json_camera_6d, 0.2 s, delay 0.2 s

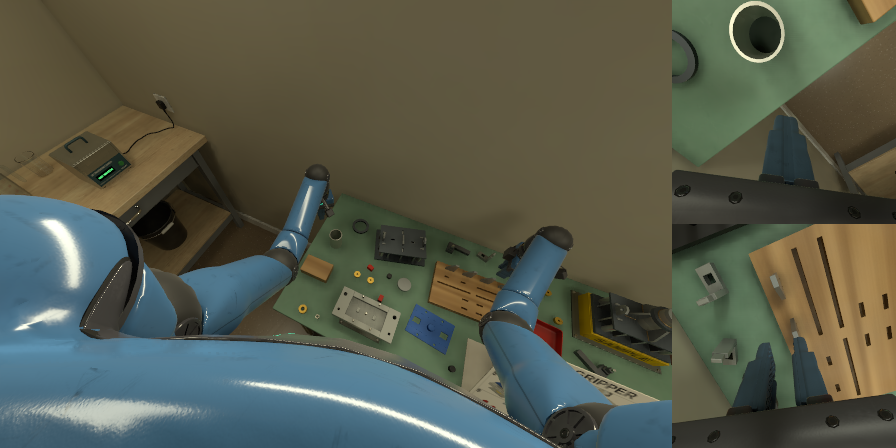R 576 162 823, -1 54 84, -54 71 -45, 21. L -58 -35 945, 0 52 85, -97 22 -13, 0. Base. Camera 902, 0 -53 -85
{"right": {"position": [0.576, 0.162, 0.823], "rotation": [0.839, 0.461, -0.289, -0.544, 0.705, -0.455], "gripper": 0.021}, "left": {"position": [-0.058, -0.035, 0.945], "rotation": [0.255, 0.823, -0.507, -0.967, 0.217, -0.134], "gripper": 0.000}, "base": [0.000, 0.000, 0.000]}

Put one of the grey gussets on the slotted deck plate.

{"right": {"position": [0.615, 0.192, 0.812], "rotation": [0.924, 0.320, -0.210, -0.383, 0.784, -0.489], "gripper": 0.021}, "left": {"position": [-0.059, -0.035, 0.945], "rotation": [0.255, 0.823, -0.507, -0.967, 0.217, -0.134], "gripper": 0.000}, "base": [0.000, 0.000, 0.000]}
